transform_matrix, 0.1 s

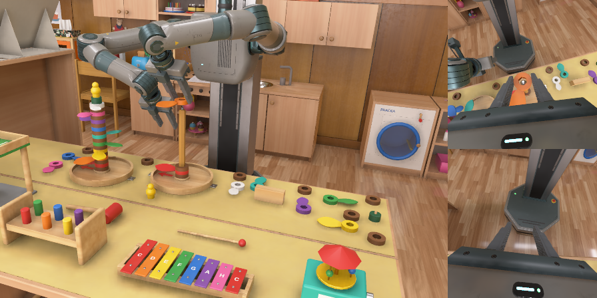R 391 -93 131, -62 -2 -79, -4 100 0, 59. L 594 90 314, -61 2 -79, 3 100 0, 48. Base. Camera 1710 724 639, -86 -36 -37, -40 91 4
right matrix: -0.787 -0.038 -0.616 0.391 -0.032 0.999 -0.022 -0.093 0.616 0.002 -0.787 0.131; gripper: 0.059
left matrix: -0.789 0.031 -0.614 0.594 0.024 1.000 0.020 0.090 0.614 0.001 -0.789 0.314; gripper: 0.048
base: 0.000 0.000 0.000

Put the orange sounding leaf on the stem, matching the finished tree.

right matrix: -0.787 -0.038 -0.616 0.391 -0.031 0.999 -0.023 -0.093 0.616 0.001 -0.788 0.131
left matrix: -0.789 0.031 -0.614 0.593 0.023 1.000 0.020 0.092 0.614 0.002 -0.789 0.310; gripper: 0.038
